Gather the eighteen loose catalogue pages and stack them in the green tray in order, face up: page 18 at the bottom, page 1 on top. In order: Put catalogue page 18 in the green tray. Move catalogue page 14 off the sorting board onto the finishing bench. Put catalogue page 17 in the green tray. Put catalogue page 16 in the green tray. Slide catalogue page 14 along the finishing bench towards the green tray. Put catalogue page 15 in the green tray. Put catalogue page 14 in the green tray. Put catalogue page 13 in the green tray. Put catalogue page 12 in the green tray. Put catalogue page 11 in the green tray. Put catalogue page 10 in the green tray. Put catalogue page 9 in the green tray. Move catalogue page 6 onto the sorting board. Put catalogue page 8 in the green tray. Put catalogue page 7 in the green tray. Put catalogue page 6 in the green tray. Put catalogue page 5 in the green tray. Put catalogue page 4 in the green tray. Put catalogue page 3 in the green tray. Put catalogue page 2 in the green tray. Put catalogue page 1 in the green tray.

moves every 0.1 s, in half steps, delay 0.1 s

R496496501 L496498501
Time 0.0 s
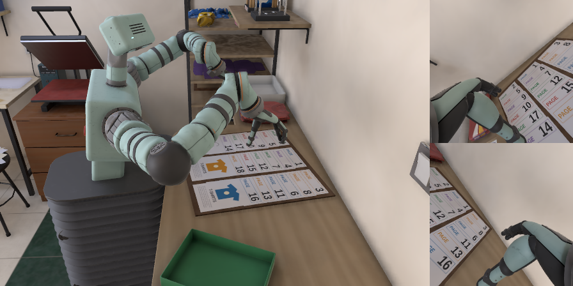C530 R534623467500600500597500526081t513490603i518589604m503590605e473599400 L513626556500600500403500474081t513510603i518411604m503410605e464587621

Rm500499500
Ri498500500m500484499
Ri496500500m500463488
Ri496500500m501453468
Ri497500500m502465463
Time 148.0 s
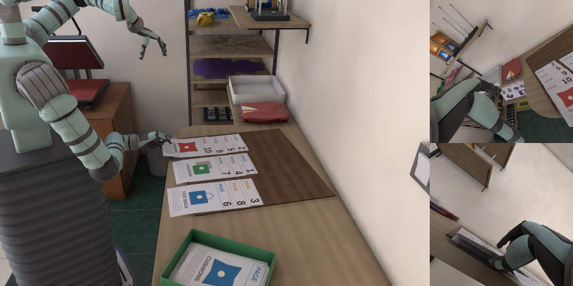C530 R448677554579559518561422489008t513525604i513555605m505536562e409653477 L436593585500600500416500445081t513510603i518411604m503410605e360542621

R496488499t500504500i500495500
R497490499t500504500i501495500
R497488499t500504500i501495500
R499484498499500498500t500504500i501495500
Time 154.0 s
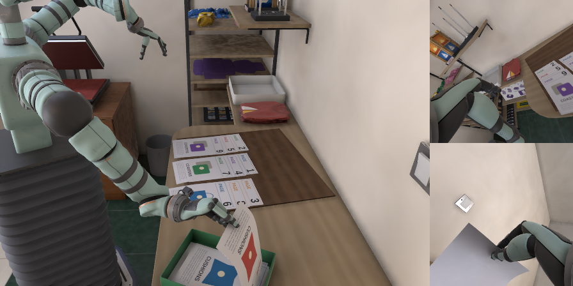C530 R504639395581550470538416461000t512534606i514545606m505537559e424575404 L436593585500600500416500445081t513510603i518411604m503410605e359542621

R424542538501500502500
R433554533503502508500
R447566526504502513500
R468576517507500521500
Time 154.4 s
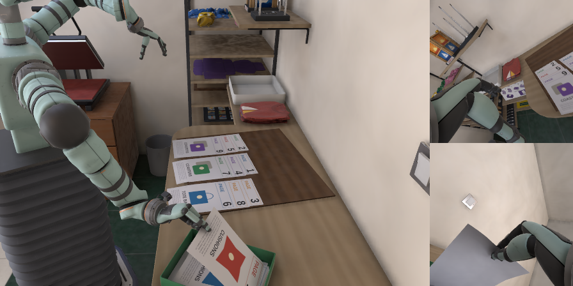C530 R489651403579554470541418460000t512534606i514545606m505537559e422583402 L436593585500600500416500445081t513510603i518411604m503410605e359542621

R482580510510500524500e501540502
R491566505509500522500
R497544503506500517500
R496522501503500509500
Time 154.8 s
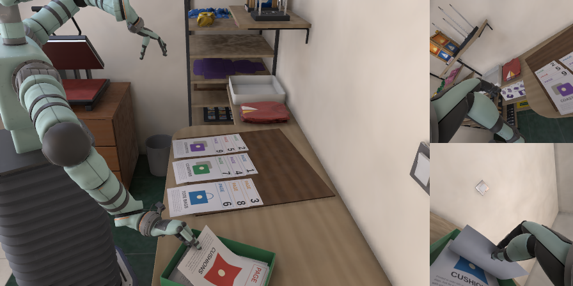C530 R486666405570566474552427456000t512534606i514545606m505537559e422589402 L436593585500600500416500445081t513510603i518411604m503410605e360542621

hold
hold
hold
hold
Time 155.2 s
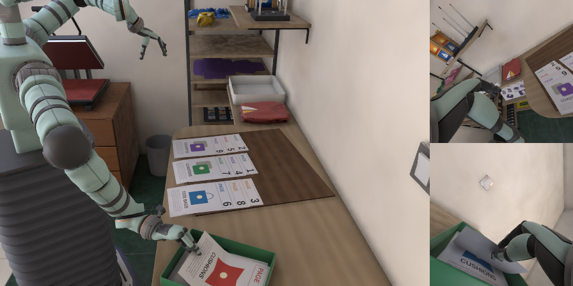C530 R485670405567569475555430455000t512534606i514545606m505537559e422591402 L436593585500600500416500445081t513510603i518411604m503410605e359542621

hold
R499494503
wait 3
Rt501505498i501495498
R498494501t500496499i499504500m500500501
R496492501t500485499i499515500m500500503
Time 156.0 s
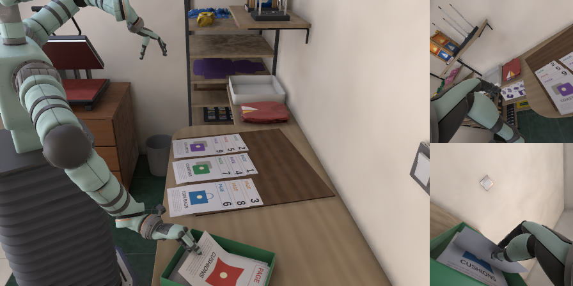C530 R486669405567569475555430455000t512533606i514545606m505537559e422590402 L436593585500600500416500445081t513510603i518411604m503410605e359542621

R491490503t500483499i499519500m500500504
R464484512
R437478527
R440476549
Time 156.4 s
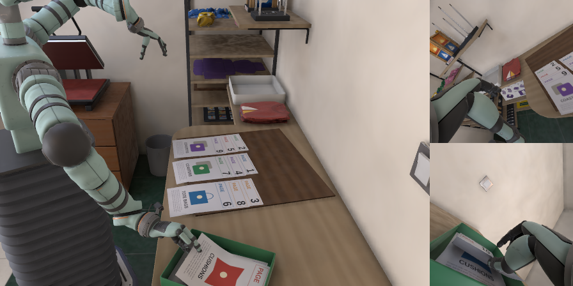C530 R481667407567569475555430455020t512517605i513562606m505536562e421587401 L436593585500600500416500445081t513510603i518411604m503410605e359542621

R458478569
R480484587500494500500
R499492599500486500500
R507494611500482500500
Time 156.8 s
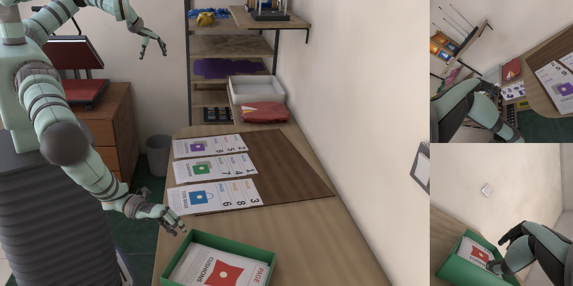C530 R473664421568570476556430455022t512515605i513563606m505537563e422589402 L436593585500600500416500445081t513510603i518411604m503410605e359542621

R507494624502482499500
R507494630502480499500
R507494630500480500500
R506496631500480500500
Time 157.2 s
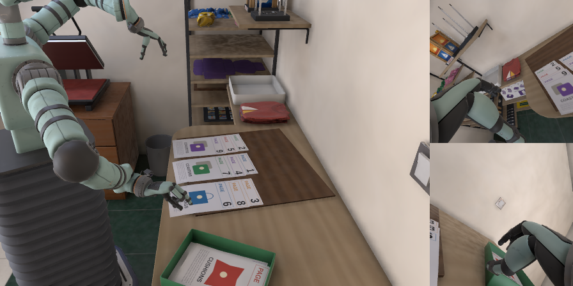C530 R475663447570570485562430463022t512515605i513563606m505537563e423603406 L436593585500600500416500445081t513510603i518411604m503410605e360542621

R507496630502480499500e521570552
R507496630502478499500e525564561
R507498630500478500500e525560568
R507500630500480500500
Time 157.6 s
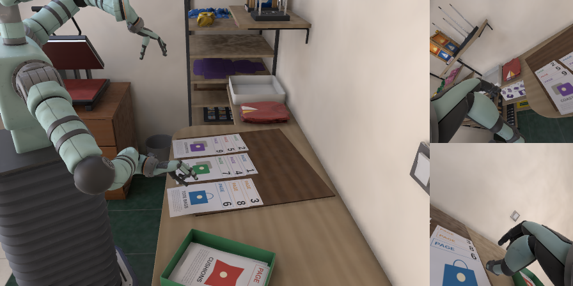C530 R478663480571570497567431473022t512515605i513563606m505537563e429623421 L436593585500600500416500445081t513510603i518411604m503410605e360542621

R507502630500480500500
R507504628500480500500
R505506629501478502500
R506510631503478501500e525524593
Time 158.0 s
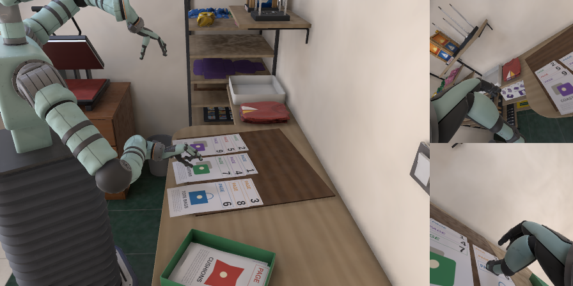C530 R480664505571570505570430482022t512515605i513563606m505537563e432631435 L436593585500600500416500445081t513510603i518411604m503410605e360542621

R507512630502480499500e522516598
R507514628500480500500e516512598
R506516626501480502500e511508596
R507518616501480502500e507504590
